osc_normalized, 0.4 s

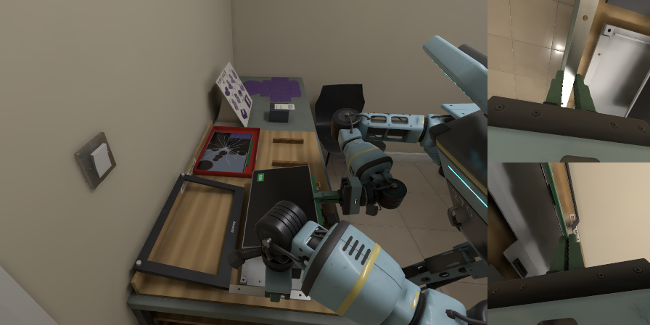R 522 -54 118, 99 0 -16, 16 -2 99, 3. L 649 238 103, 0 1 -100, 0 -100 -1, 18. Base. Camera 679 534 656, 9 -81 -57, -99 -10 -2

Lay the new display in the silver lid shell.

[-0.114, 0.331, -0.118, 0.007, -0.004, 0.015, 1.00, 0.000, 0.000, 0.000, 0.000, 0.000, 0.000, 0.84, 0.000, 0.000, 0.000]
